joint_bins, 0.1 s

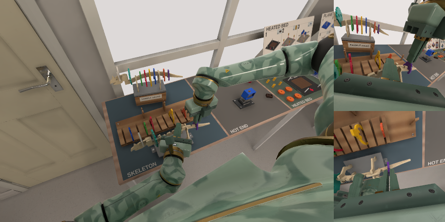R joints 83 66 -110 117 -130 79 -142, 354 -318 127, -1 -1 -100, -9 -100 1, 5. L joints 29 -7 -91 74 -44 -56 108, 365 -234 121, 77 -61 -15, -62 -78 0, 0. Torso joints 453. Base. Head -28 52. Camera 98 -35 644, 54 -29 -79, -48 -88 0

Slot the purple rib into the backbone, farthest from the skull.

127 128 128 127 128 127 128 1 128 128 128 128 128 128 128 0 128 128 128 128 128 128
